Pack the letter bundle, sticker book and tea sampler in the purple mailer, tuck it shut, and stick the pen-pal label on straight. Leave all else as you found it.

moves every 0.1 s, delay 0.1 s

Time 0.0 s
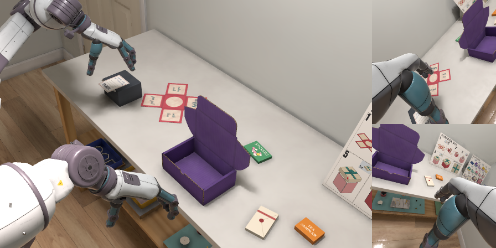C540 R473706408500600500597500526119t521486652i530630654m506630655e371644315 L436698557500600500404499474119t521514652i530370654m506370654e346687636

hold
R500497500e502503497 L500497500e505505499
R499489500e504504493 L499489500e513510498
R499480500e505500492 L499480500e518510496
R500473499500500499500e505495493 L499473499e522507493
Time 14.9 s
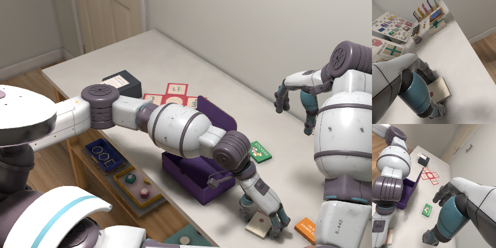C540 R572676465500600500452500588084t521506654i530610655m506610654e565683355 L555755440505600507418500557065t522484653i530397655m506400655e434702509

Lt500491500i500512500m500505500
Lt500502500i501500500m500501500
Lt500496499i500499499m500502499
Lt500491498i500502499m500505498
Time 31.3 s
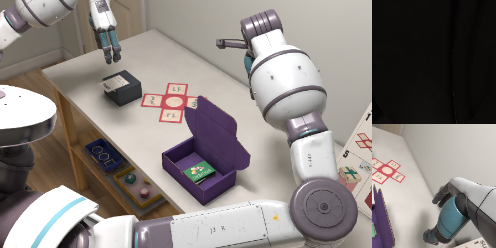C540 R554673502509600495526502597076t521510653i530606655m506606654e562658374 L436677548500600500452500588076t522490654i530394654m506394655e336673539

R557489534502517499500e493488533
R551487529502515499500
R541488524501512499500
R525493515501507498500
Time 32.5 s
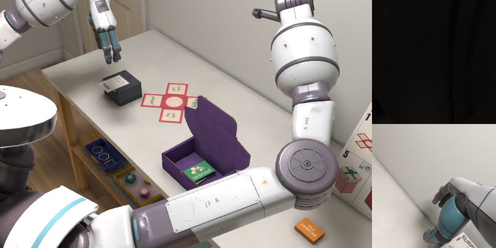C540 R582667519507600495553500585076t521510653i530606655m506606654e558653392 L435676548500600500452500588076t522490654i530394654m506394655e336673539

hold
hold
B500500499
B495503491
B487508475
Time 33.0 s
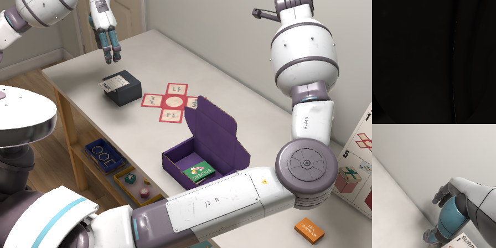C540 R582667519507600495553500585076t521510653i530606655m506606654e558653392 L436676548500600500452500588076t522490654i530394654m506394655e336673539

B477516457
R499496496 B469521442
B463525432
B462527428
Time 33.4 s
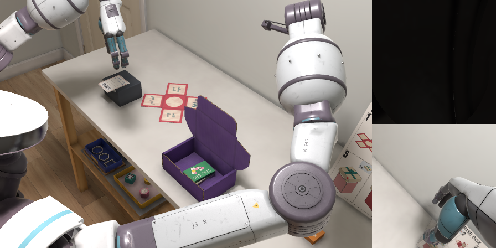C540 R588668495507600494561501579076t521510653i530606655m506606654e551653371 L445677539500600500461500592076t522490654i530394654m506394655e345673540

B464526431
B468522440
B475517453
B484511470
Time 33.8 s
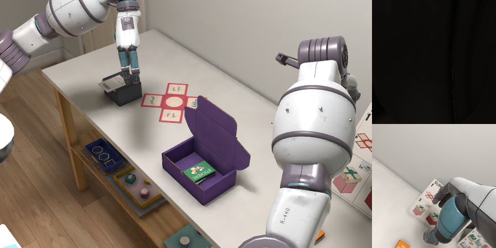C540 R590667448506600494575500566076t521510653i530606655m506606654e531653333 L458676518500600500479500598076t522490654i530394654m506394655e361673538

hold
hold
hold
hold
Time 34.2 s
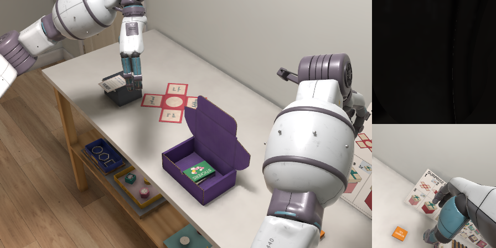C540 R589666434506600494579499562076t521510653i530606655m506606654e524653324 L461676512500600501485499599076t522490654i530394654m506394655e365673538

hold
hold
hold
hold
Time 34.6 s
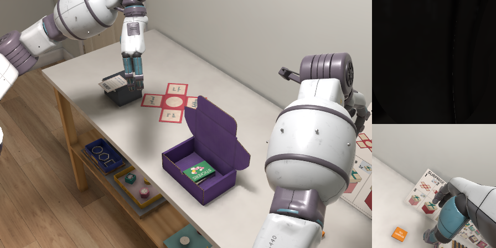C540 R589667435505600493579500562076t521510653i530606655m506606654e525653324 L462676512500600500484500599076t522490654i530394654m506394655e365673538

hold
hold
R499517500 L499499502t500499499i500501500m500501499
R499535500 L498499504t500496499i500505500m500504499
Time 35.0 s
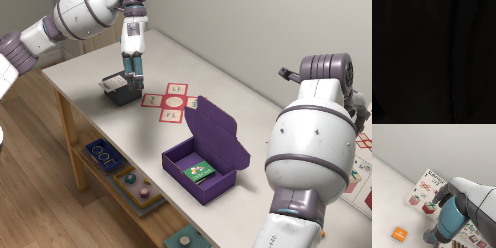C540 R590667436505600493579500562076t521510653i530606655m506606654e524653324 L462677513500600500484500599076t522490654i530394654m506394655e365673538

R500554499e503522486 L499500504t500499500i500501500m500501500
R501559499e502523484 Lt500495500i500504500m500502500
R500563499e502525485 Lt500498500i500502500
R500562500e502525488 Lm500501500
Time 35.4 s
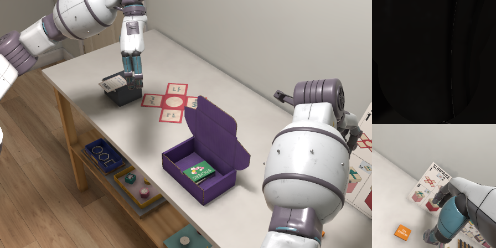C540 R589682435505600493579500562076t521510653i530606655m506606654e525660319 L461676514500600500484500599072t522488653i530397654m506396654e365673538

R499563500e502524490 Lt500493500i500505500m500503500
R499562501e501524491 Lt499500500i500501500m500500501
R499563500e501525492 Lt499500500i500499500m500501500
R500562500e501523495
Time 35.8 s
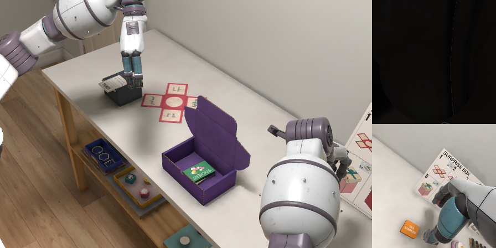C540 R589710435505600493579500562076t521510653i530606655m506606654e526670316 L461676514500600500484500599063t522483653i529401654m506398654e365673538

R499563500e501524497 Lm500501500
R500561500e500522496
R500555500e500520498
R500544500e500516499
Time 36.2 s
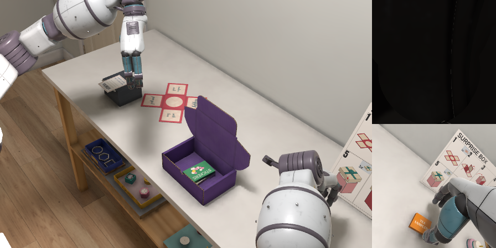C540 R589735436505600493579500562076t521510653i530606655m506606654e527679314 L461676514500600500484500599066t521485653i530399654m506398655e364673538

R499525500e500509500
R499511499
hold
hold
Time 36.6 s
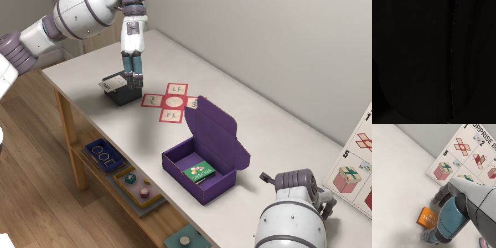C540 R589747436505600493579500562076t521510653i530606655m506606654e527684314 L461676514500600500484500599066t521485653i530399654m506398655e364673538

hold
hold
R500499500
R500498499
hold
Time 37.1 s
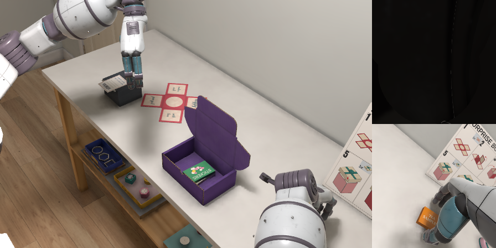C540 R589747435505600493579500562076t521510653i530606655m506606654e527684314 L461676514500600500484500599066t521485653i530399654m506398655e364673538

hold
hold
R500508500t500503500i500499500m500498500
R500514500500501500500t500507500i500495500m500495500
R500517500t500510500i500492500m500491500
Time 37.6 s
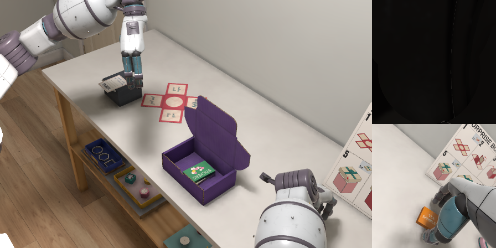C540 R589747435506600493579500562076t522510653i530606655m506606654e527684314 L461676514500600500484500599066t521485653i530399654m506398655e364673538

R501513500t500511500i500490500m500490500
R500512500t500511500i500489500m500489500
R500510500t500510500i500489500m500489500
R500507500t500509500i500494500m500494500
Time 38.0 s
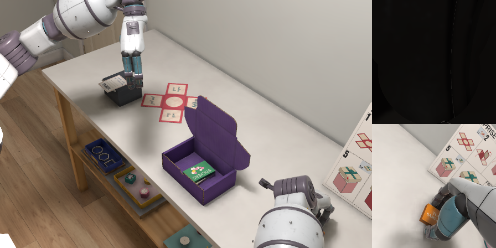C540 R589753435505600493579500561053t522522653i530595655m506595654e527686315 L461676514500600500484500599066t521485653i530399654m506398655e364673538

Rt500496500i500494500m500501500
Rt500499500i500498500m500499500
Rt500504499i500494499m500496499
Rt501512498i500491498m500494499
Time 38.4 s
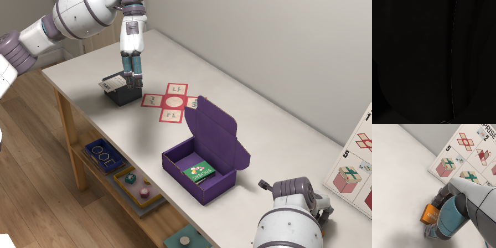C540 R589753435506600494579499561049t522523653i529592655m506592655e527687315 L461676514500600500484500599066t521485653i530399654m506398655e364673538

Rt501515498i500489498
Rm500495499
R499503499i500490498m500494498
R498492500499499501500i500489498
R493478500500496501500e499489494
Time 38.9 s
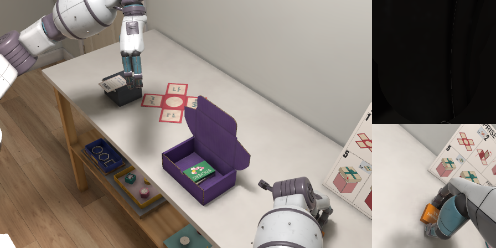C540 R589753435506600493579499561045t522525653i529590655m506590655e527687314 L461676514500600500484500599066t521485653i530399654m506398655e364673538

R476468503500488500500e497486486
R458468505501479499500e495488479
R446471508501473499500e495491480
R444472508501471500500e495492482
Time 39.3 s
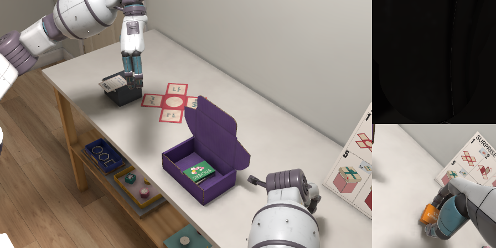C540 R581744436507600495569499572044t522524653i529589654m505590654e526683310 L461676514500600500484500599066t521485653i530399654m506398655e365673538

R444471509500470500500e496491487
R445470510500470500500
R444471512500470500500
R444473516500471501500
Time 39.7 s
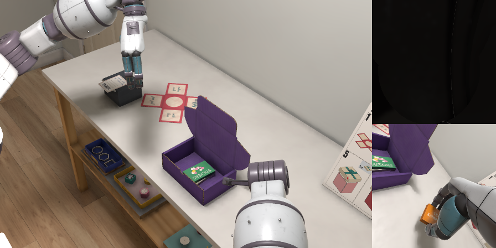C540 R559732440511599499535497594044t522524653i529589654m505589654e524679304 L461676514500600500484500599066t521485653i530399654m506398655e365673538

R445476522499471501500e504492515
R447482528499471501500
R449488535499471501500
R451497539499473502500e510503545
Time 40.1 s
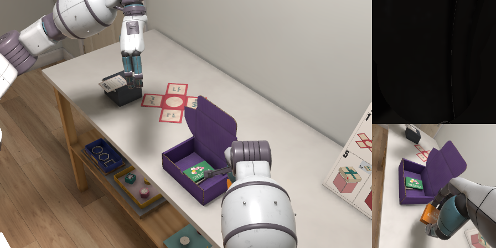C540 R534722449512599503491498600044t522524653i529589654m505589654e525677308 L461676514500600500484500599066t521485653i530399654m506398655e364673538

R456504545499475502500t500514497i500491498e509502551
R460511548498478501500
R464515550499480501500
R466521549499483501500e502514559
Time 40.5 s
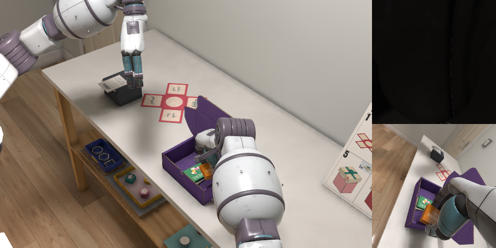C540 R517724467509599504459500591044t521524653i529589654m505589654e529678328 L461676514500600500484500599066t521485653i530399654m506398655e364673538

R473521544500485501500e500512551
R479517537500488501500
R488511521
hold
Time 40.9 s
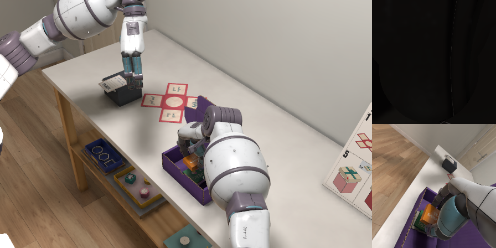C540 R506732484507600505442500581044t521524653i529589654m505589654e529683349 L461677514500600500484500599066t521485653i530399654m506398655e365673538

R500499500
hold
hold
hold
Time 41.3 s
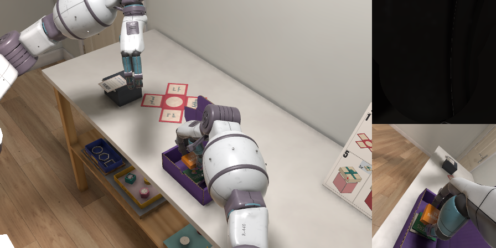C540 R506732484507600505442500581044t521524653i529589654m505589654e528684351 L461676513500600500484500599066t521485653i530399654m506398655e365673538

R506507505
R511514509
R511524509500499500500
R505529505e499512504
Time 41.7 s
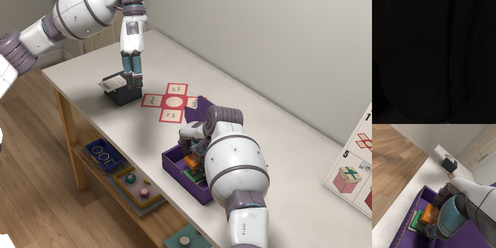C540 R508734486507600505442500581044t521524653i529589654m505589654e528685353 L461676514500600500484500599066t521485653i530399654m506398655e365673538

R501528501
R500521499
R500516499
R500511500
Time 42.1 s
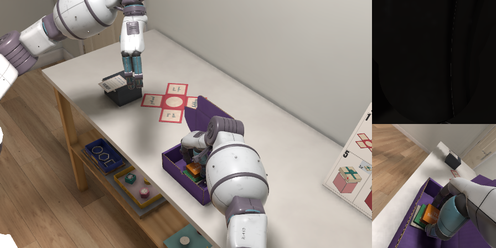C540 R510745487507600505441500581044t521524653i529589654m505589654e528690354 L461676514500600500484500599066t521485653i530399654m506398655e365673538

R499507500
hold
hold
hold
R500501500t501507499i500496500m500498500 L514512503499505494500
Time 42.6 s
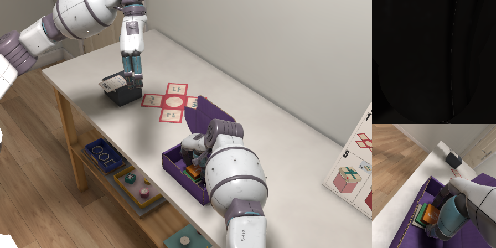C540 R509747487507600505441500581044t521524653i529589654m505589654e528692354 L461676514500600500484500599066t521485653i530399654m506398655e364673538

R500499500t500501500i500500501m500499500 L528524506499510488500
R500498501t500499500i500501500m500501500 L541535509499514483500e519524497
L546538510499516480500e520525496
Rt500499500i500501499m500501500 L548540510499517478500e521526495
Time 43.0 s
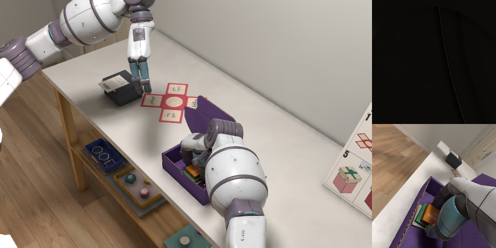C540 R509747487507600505441500581047t521522653i529590655m505590654e528691354 L471684516514599498496502600066t521485653i530399654m506398655e369679537

Rm500501500 L547541509499517478500e522528494
R500498500t500495500i500505500m500506500 L543537509499515480500e521526493
R501496500t500491500i500509500m500509500 L536531507499512484500e519521493
R500488500t500493500i500509500m500509500 L522518505500507490500
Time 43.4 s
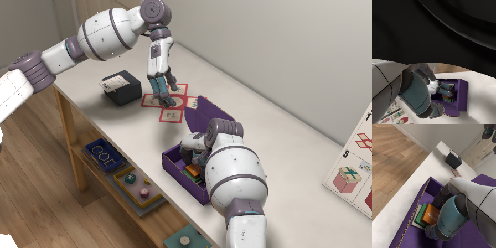C540 R509746488507600505441500581051t521521653i529592654m505592654e528691354 L490700519540591490519502598066t521485653i530399654m506398655e378689535

R499478498t501497500
R497465494500499499500e501482495 L500499500
R498456489502496499500e502479490
R509454480505487497500e502485482
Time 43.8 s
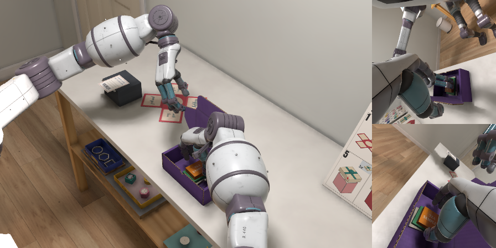C540 R509739487507600505441500580066t521515653i530600654m505601654e528688353 L496704520547588487526500597066t521485653i530399654m506399655e381692533

R522458471508478496500e502496477
R531457468509473495500e502498478
R531456470510471495500e501498484
R530455475510471495500e500497492
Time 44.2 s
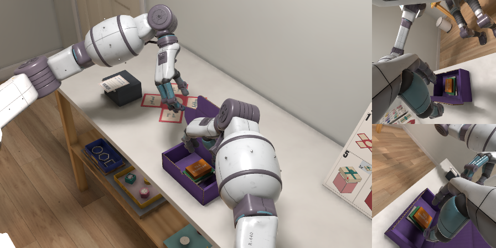C540 R514722479510598515425497566066t521515653i529601654m505601654e529684345 L496704520547587488525500597066t521485653i530399654m506399655e381692534

R530457480510471495500e499494499
R531468484510471495500
R533479489510471495500
R534497494510473495500
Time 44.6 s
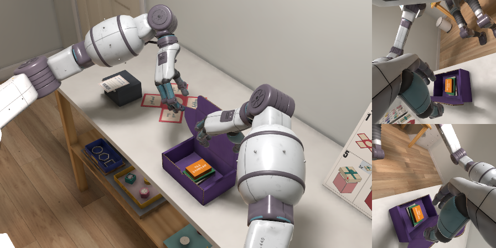C540 R527703469506593536404496527066t521515653i529601654m505601654e529682343 L496704520547587488525500597066t521485653i530399654m506399655e381692533

R532508498509477496500
R520511500505486497500
R508506501502494499500
R500501501500499499500e500497500
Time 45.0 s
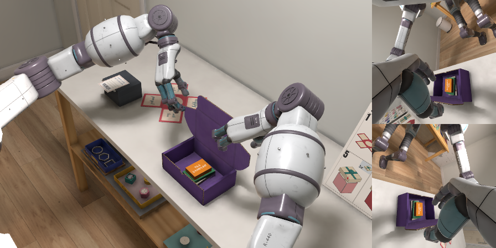C540 R539704468497587548400499495066t521515653i529601654m505601654e529685349 L496704520547588488525500597066t521485653i530399654m506399655e381692534

hold
hold
R501501500
hold
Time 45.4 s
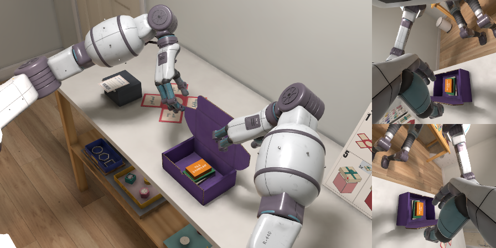C540 R539704468497587549400500495066t521515653i529601654m505601654e529685349 L496704520547588488525500597066t521485653i530399654m506399655e381692534

hold
R500501500
R501501500
hold
hold
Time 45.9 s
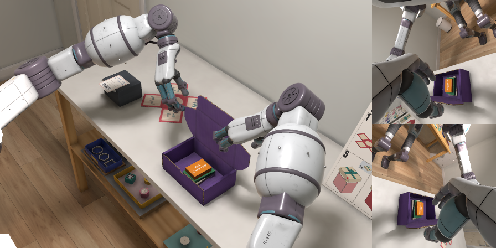C540 R539704468497587548400500495066t521515653i529601654m505601654e529685350 L496704520547588488525500597066t521485653i530399654m506399655e381692534

hold
R501503504497499500500t500504500i500498500m500498500 L505504501501501503500t500498500i500502500m500502500
R502506509493498500500t500507500i500495500m500495500 L509507501502501506500t500495500i500505500m500505500
R503509513491498499500 L513510501502501508500m500505500
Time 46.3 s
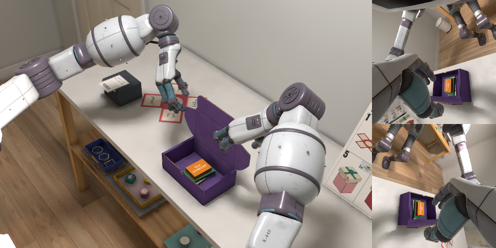C540 R539705469497588546400500494063t522516653i529600654m505600654e528685351 L497705520545589488526500596065t521484653i530400654m506399655e382692533

R503510512491499499500t500505500i500495500m500495500 L512511503503500508500t500495500i500505500m500505500
R502511510494499499500t500503500i500496500m500495500 L510511502502500506500t500496500i500505500m500505500
R502512507496500499500t500503500i500496500m500495500 L508512501502500504500i500505500m500505500
R503514506t500503500i500496500m500495500 L507513501t500497500i500505500m500505500
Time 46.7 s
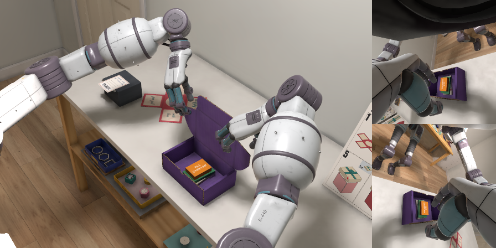C540 R540709473496593537400500492051t522522653i529594654m505594654e527683361 L501710521536593490527500596052t521478653i529406654m506406655e390690530

R503514506498500500500t500503500i500496500m500495500 L507514501501500502500t500497500i500505500m500505500
R503515507t500503500m500495500e498501507 L507515502t500496500i500504500m500505500
R502514506498500499500t500504500i500496500m500495500e498500505 L506514502500499501500t500496500i500504500m500505500
R500508502499504499500m500495500 L501509500500496501500t500496500i500504500m500506500
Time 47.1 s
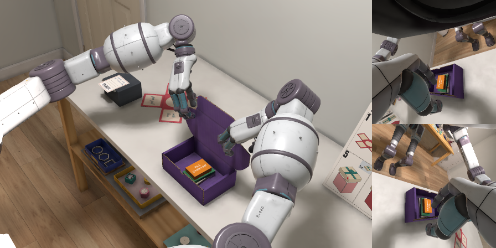C540 R541715475496594535400499492042t522526653i529589654m505588654e526684365 L504715522533594490527500596043t521475653i529412654m506412655e394691528

R496503497500508500500t500504500i500497500m500495500 L496503496501493500500t500496500i500504500m500506500e487500507
R495499494501510500500t500504500i500497500m500495500 L494500495501490500500t500496500i500504500m500506500e480501509
R494499493501510499500t500504500i500497500m500495500 L493499495501489499500t500496500i500504500m500506500
R495499495501511499500t499504500i500497500m500495500 L494499496500489499500t500496500i500504500m500506500
